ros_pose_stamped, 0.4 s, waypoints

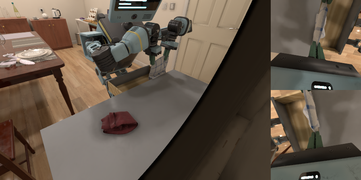R 420 -8 921, -1 19 -98, 100 2 -1, 3. L 421 121 921, -1 -22 -98, -100 0 1, 3. Base. Camera 930 -599 1253, -61 54 -58, 65 76 2
right_pose: {position: {x: 0.4204, y: -0.0081, z: 0.9212}, orientation: {x: -0.697, y: -0.711, z: -0.064, w: 0.072}}
right_gripper: {position: 0.0026}
left_pose: {position: {x: 0.4210, y: 0.1207, z: 0.9212}, orientation: {x: 0.703, y: -0.702, z: 0.076, w: 0.082}}
left_gripper: {position: 0.0032}
base: {forward: 0.0000, left: 0.0000, turn_left: 0.000}

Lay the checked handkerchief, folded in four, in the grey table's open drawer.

right_pose: {position: {x: 0.4226, y: -0.0141, z: 0.8857}, orientation: {x: -0.701, y: -0.712, z: -0.015, w: 0.038}}
right_gripper: {position: 0.0015}
left_pose: {position: {x: 0.4237, y: 0.1214, z: 0.8866}, orientation: {x: 0.704, y: -0.702, z: 0.066, w: 0.085}}
left_gripper: {position: 0.0003}
